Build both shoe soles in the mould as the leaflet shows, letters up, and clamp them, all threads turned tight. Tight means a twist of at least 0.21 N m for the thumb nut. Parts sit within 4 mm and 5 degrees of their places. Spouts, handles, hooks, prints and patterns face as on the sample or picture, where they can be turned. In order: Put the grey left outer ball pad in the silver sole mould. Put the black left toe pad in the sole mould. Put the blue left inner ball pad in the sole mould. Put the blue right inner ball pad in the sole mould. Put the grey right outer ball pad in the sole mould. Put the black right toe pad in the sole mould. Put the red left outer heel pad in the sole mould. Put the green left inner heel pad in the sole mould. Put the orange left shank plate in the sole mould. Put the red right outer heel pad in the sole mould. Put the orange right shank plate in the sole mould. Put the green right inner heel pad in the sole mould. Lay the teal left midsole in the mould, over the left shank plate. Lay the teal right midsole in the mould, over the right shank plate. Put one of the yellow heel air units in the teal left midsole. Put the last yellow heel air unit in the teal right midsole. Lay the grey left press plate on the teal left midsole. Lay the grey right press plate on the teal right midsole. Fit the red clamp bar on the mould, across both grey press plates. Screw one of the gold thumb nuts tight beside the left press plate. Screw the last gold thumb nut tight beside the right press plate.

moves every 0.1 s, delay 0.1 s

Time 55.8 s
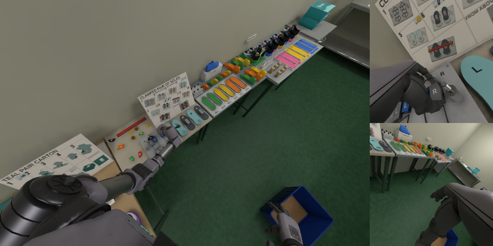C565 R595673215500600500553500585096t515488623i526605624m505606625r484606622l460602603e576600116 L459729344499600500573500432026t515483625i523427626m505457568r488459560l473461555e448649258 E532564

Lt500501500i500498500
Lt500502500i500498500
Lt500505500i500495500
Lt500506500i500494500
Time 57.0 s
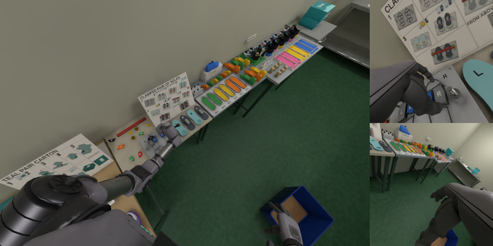C565 R595673215500600500553500585096t515488623i526605624m505606625r484606622l460602603e576600116 L459723344499600500573500432033t515487625i523421626m505457573r489460565l473463558e446650256 E532564

L468489496498502502500
L456495493498503503500
L450499493498504503500
L447500492498504503500
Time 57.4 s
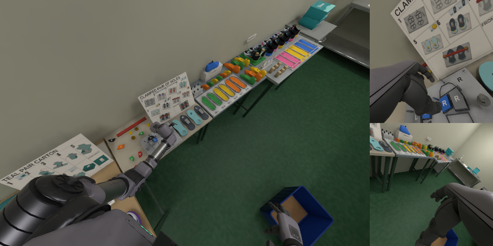C565 R595673215500600500553500585096t515488623i526605624m505606625r484606622l460602603e576600116 L450718343498600498572500431033t515487625i523421626m505457574r489460566l473463559e437651252 E532564

L446500492497504503500
L448500493497504504500
L448500493498504504500
L448500492498504503500
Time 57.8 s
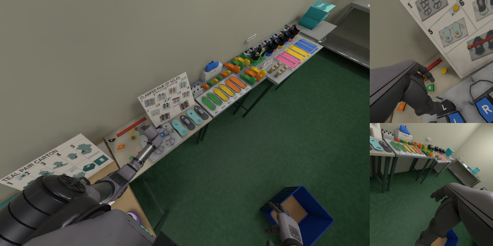C565 R595673215500600500553500585096t515488623i526605624m505606625r484606622l460602603e576600116 L428718340493600495568501426033t515487625i523421626m505457574r489460566l473463559e419650248 E532564

L447500492498504503500
L448500493498503503500
L449500492498503504500
L448500492498504504500
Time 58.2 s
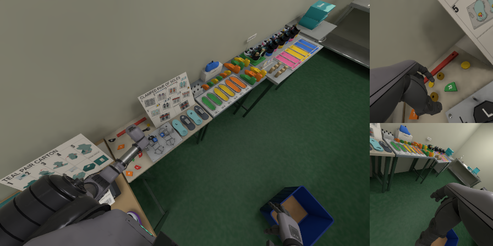C565 R595673215500600500553500585096t515488623i526605624m505606625r484606622l460602603e576600116 L404718336488599492563502422033t515487625i523421626m505457574r489460566l473463559e401645246 E532564

L448500492498504504500
L447501492498504503500
L448505492498504503500
L447511492498504504500
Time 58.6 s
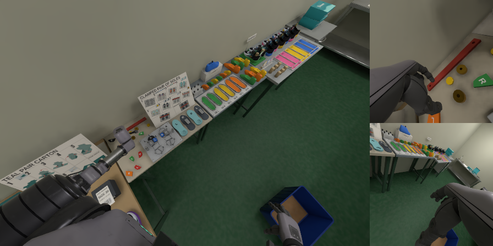C565 R595673215500600500553500585096t515488623i526605624m505606625r484606622l460602603e576600116 L383718333482598490558503419033t515487625i523421626m505457574r489460566l473463559e385636246 E532564

L449518492499504504500
L452525492499503503500
L460525493499503503500
L472519496
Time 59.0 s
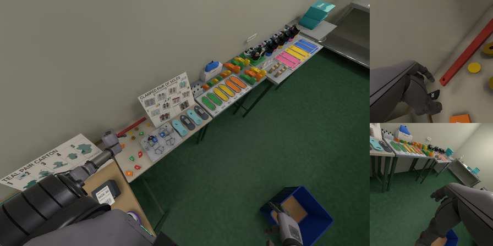C565 R595673215500600500553500585096t515488623i526605624m505606625r484606622l460602603e576600116 L361724330477597489554503416033t515487625i523421626m505457574r489460566l473463559e380632247 E532564

L486510498500501501500
L494505499
hold
hold
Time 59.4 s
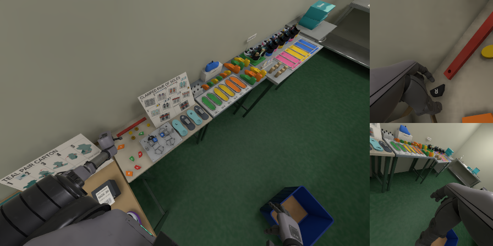C565 R595673215500600500553500585096t515488623i526605624m505606625r484606622l460602603e576600116 L353730328475596489552504415033t515487625i523421626m505457574r489460566l473463559e382633249 E532564

hold
L501502501500501501500t500497500i500504500
L501505502t500496500i499506500
L501507502t500495500
L501508501t500496500i500504500
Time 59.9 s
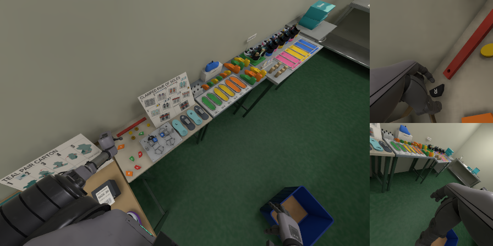C565 R595673215500600500553500585096t515488623i526605624m505606625r484606622l460602603e576600116 L353731329474596489551504414029t515485625i523424626m505457574r489460566l473463559e383634249 E532564

L500506500t500500499
L500504500t500496499i499506499m500500499r500500499l500500499
Lt500499500i500501500m500500501r500499500l500500501
Li500502499r500499500l500500501
